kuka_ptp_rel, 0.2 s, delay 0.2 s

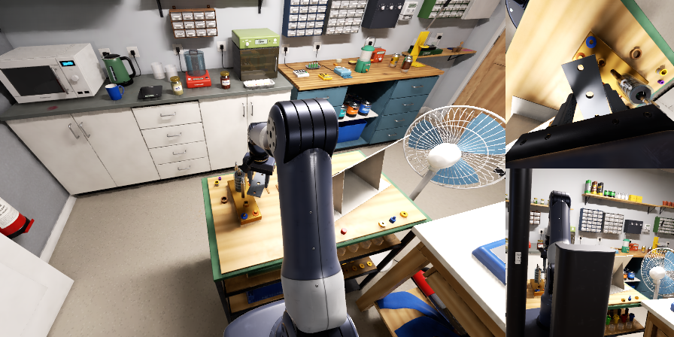R joints 4 42 76 0 62 29, 563 -33 164, -1 1 -100, 54 84 0, 53. Torso joints 578. Base. Camera 22 132 759, 71 -19 -68, -25 -97 0

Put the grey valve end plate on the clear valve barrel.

PTP_REL {A1 -0.24, A2 2.23, A3 -5.09, A4 -0.25, A5 2.57, A6 -7.72}
GRIP(43.6)
